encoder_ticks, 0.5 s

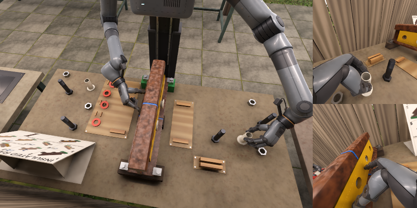R joints -17 21 -25 116 48 -38 34, 437 -46 113, -3 87 -50, 99 -3 -11, 67, tips 17 -10 123, 29 103 125, 6 44 75, -13 40 67. L joints 19 58 -17 55 114 -62 -36, 537 466 96, -11 -54 -83, -98 21 0, 24, tips 16 -23 123, 25 -63 125, 6 -64 124, -13 -41 58. Torso joints 773. Base. Camera 840 87 795, -51 -8 -86, -15 99 0
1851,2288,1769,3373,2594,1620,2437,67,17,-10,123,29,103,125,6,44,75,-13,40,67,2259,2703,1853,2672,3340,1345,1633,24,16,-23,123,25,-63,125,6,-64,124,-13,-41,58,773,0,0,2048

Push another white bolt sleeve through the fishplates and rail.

1864,2291,1758,3369,2605,1615,2429,66,16,-11,122,29,100,126,6,44,74,-13,39,68,2156,2776,1855,2874,3329,1444,1743,9,19,-39,119,24,-52,121,6,-58,122,-13,-42,56,773,0,0,2048
